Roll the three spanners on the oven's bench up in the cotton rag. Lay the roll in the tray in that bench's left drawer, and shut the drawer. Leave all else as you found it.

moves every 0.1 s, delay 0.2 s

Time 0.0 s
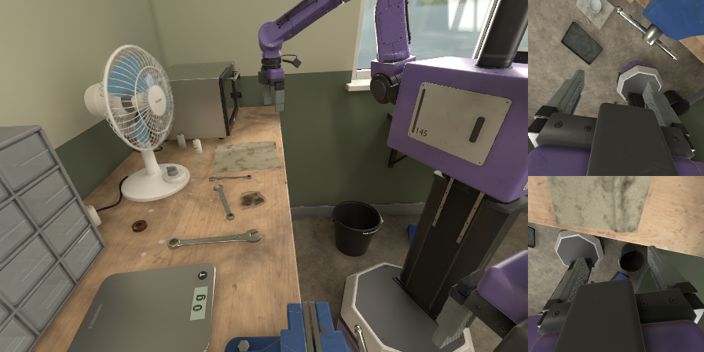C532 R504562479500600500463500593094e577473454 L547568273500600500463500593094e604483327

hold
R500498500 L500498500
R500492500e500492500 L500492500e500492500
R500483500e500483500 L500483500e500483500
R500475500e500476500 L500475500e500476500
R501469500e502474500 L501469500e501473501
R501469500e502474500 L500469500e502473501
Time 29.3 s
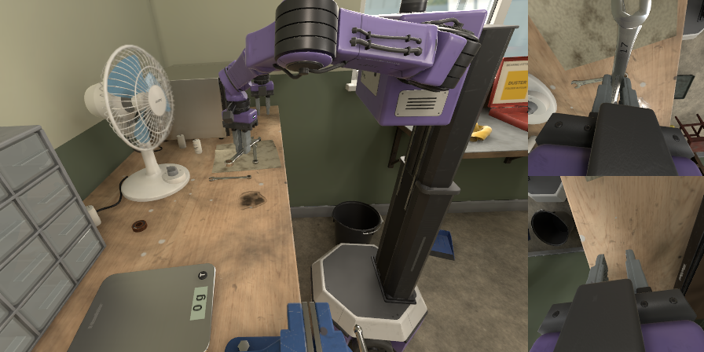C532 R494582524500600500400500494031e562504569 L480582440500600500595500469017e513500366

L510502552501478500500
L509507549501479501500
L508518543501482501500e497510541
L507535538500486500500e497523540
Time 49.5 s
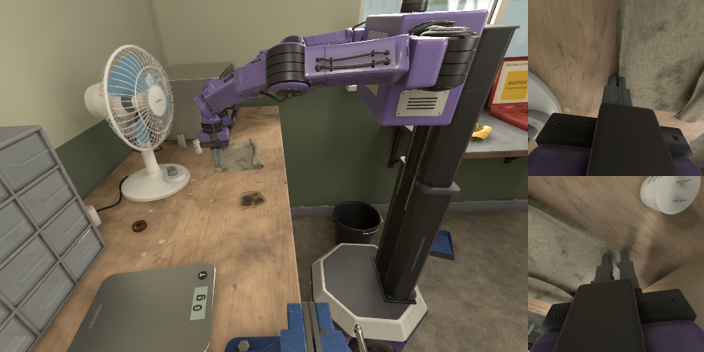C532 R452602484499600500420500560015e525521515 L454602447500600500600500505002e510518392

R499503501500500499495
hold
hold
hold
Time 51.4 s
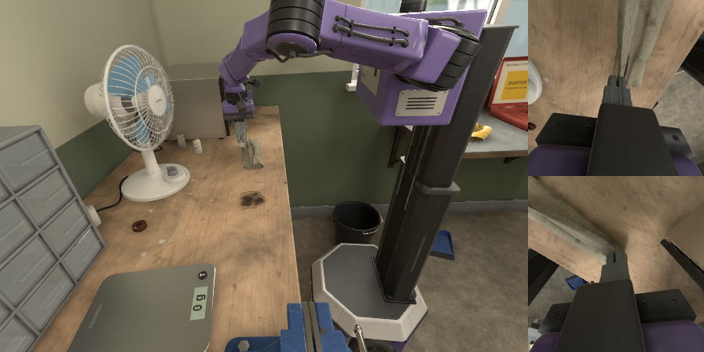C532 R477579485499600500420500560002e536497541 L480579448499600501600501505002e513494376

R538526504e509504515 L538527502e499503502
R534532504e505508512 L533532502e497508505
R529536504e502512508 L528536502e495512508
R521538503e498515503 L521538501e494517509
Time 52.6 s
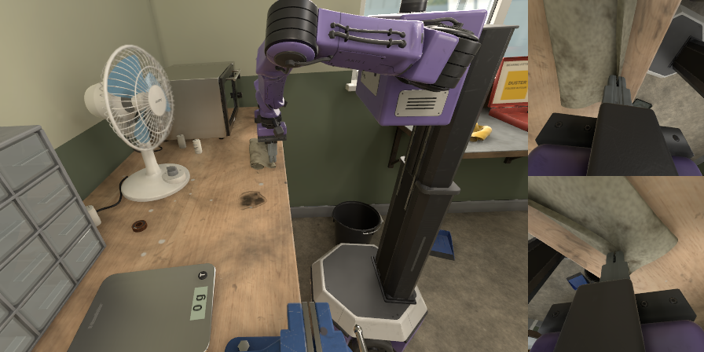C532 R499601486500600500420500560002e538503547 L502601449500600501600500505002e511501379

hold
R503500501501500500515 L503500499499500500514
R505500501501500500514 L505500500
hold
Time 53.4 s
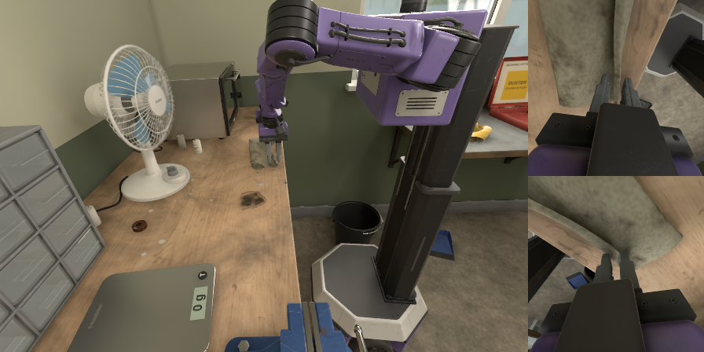C532 R501601487500600500420500560020e539502548 L503601449500600500600500505021e511500379

R503478500500484500507e507494508 L494461475500499500506
R493477494500480500500 L482459461
R487480488500478500509 L477466455e517487452
R480487480500478500500 L483479465
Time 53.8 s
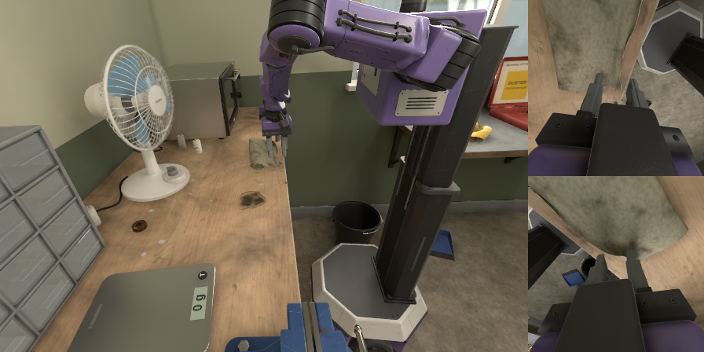C532 R504595487500600500413500550031e541500550 L504591444499600500600501505037e515492370

R477493474500477500509 L491490481
R474497470500478500500
R474500469500478500509 L499500500
R473500467500478500500e482514469
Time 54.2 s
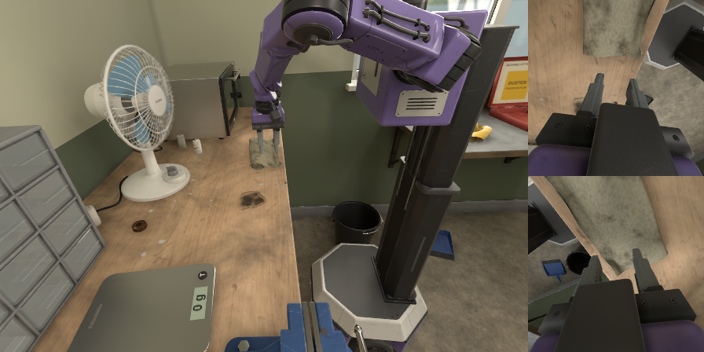C532 R496591480500600500403500524049e536501543 L498584433500600500600500505037e518490361

R475500467500479500500
R482500476500485501500
hold
R497500498499498501500
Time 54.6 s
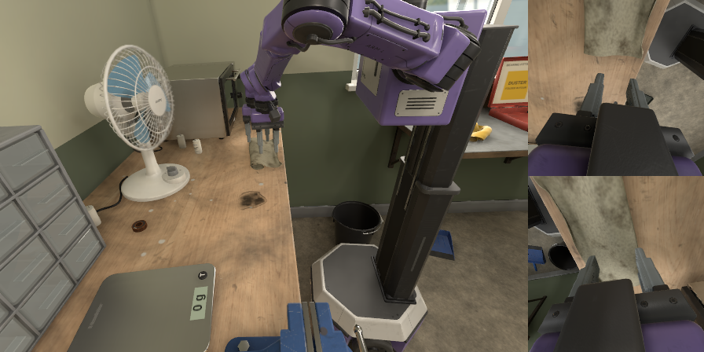C532 R487591469501600500400501498058e530505532 L498584433500600500600500505037e518490361

R500500501
hold
hold
hold
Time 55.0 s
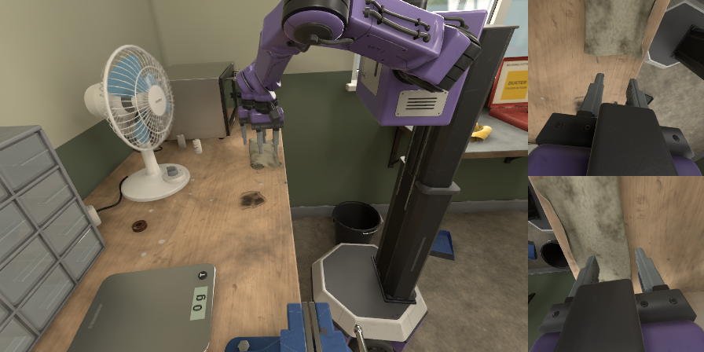C532 R486591467500600500400500494058e530505532 L498584433500600500600500505037e518490361

L500500499
L500500499
hold
hold
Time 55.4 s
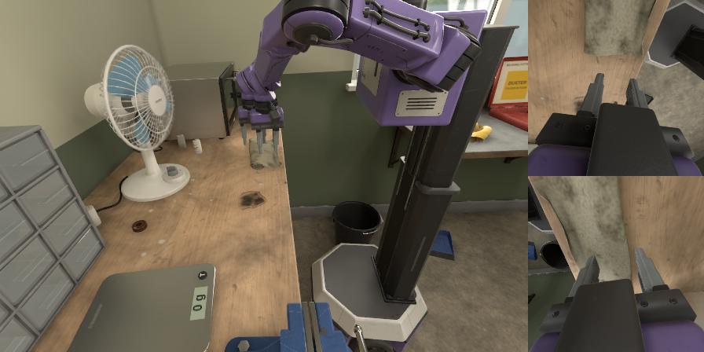C532 R486591467500600500400500494058e530505532 L498584433500600500600500505037e518490361

hold
R500515499500500500496 L494492494501507504524
R500529500 L488485487502513508500
R501533500e496520495 L483481476504517512500
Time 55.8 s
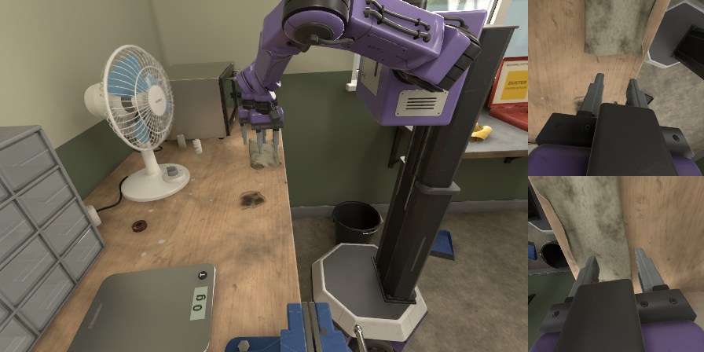C532 R486592467500600500400500494054e530506532 L498583432499600500600501504042e518490360

R500525500500500500460 L480483467506517514500e525507450
R500514499500500500460 L479488457508516516500e535515439
R500506499500500500490 L479492450508514517500e544525434
R501505500501500500490 L479497445508512518500
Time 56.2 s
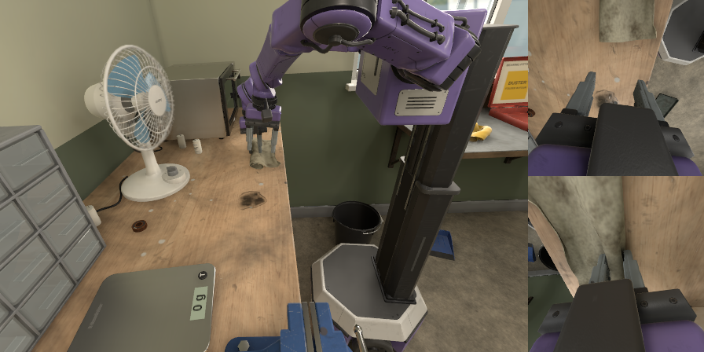C532 R486601467500600500400500494021e529511531 L490577420481598511596520482061e526491344

R500505500500500500490 L478500441508511519500
R499505501500500500490 L480503438506509520500
R499505501 L483504436505508521500
L489505436503506522500
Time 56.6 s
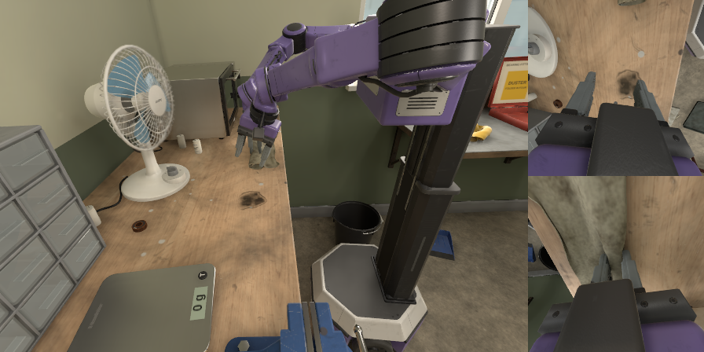C532 R486601467500600500400500495021e529511531 L483576402465591523587541473061e546504321

R499503501 L496507437502506522500
R498496500500500503500 L506508440501505523500e593552492
R495487500500500506500 L516509444499504523500
R493478500499500512500 L528510448498503523500
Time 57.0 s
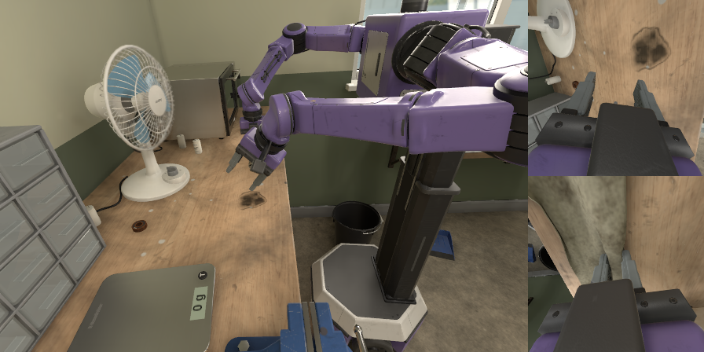C532 R486600467500600500400500495021e529511531 L481578380444577531571564469061e576522312

R492470500498500518500 L539510454497502523500
R493468500498500522500 L549511460496502522500
R493469500498500522500e509479513 L553511467496501520500
R494478500499500519500e507486510 L546512474496499516500
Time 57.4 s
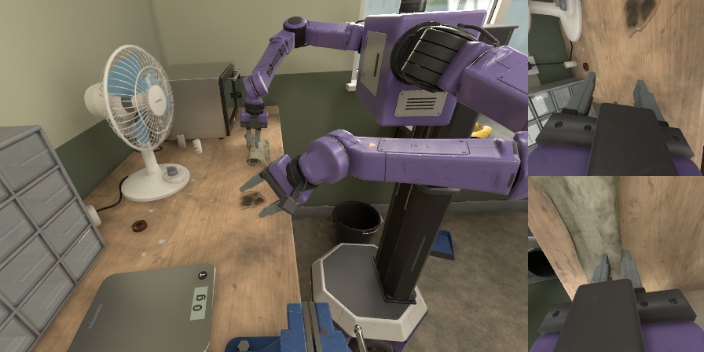C532 R483592467480598499402480495021e531504535 L492582363426559532549580466061e611532319

R495488500499500515500 L535512480497497512500
R496496499499500512500 L527513485497497509500
R496499499499500511500 L526514489499498509500
R501505500500500510500 L529523490501496511500
